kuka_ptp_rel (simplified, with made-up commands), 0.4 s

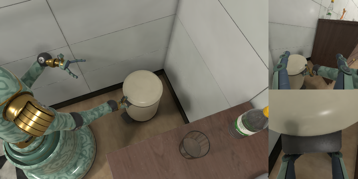R joints 27 -1 20 49 -3 -24 86, 454 -250 325, 56 -14 -82, -25 -97 0, 13, tips 0 -12 96, 0 12 97. L joints 12 4 -18 124 67 -59 46, 373 -62 693, 33 -94 -7, -93 -34 13, 83, tips 0 50 96, 0 -49 97. Torso joints 118. Camera 106 -552 1545, 34 23 -91, 55 -83 -1

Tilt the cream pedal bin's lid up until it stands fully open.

R: PTP_REL {A1 -6.76, A2 -2.02, A3 -1.85, A4 23.11, A5 0.64, A6 -14.77, A7 0.69}
R: GRIP(13.7)
L: PTP_REL {A1 -0.02, A2 0.01, A3 0.00, A4 -0.07, A5 0.05, A6 0.03, A7 -0.07}
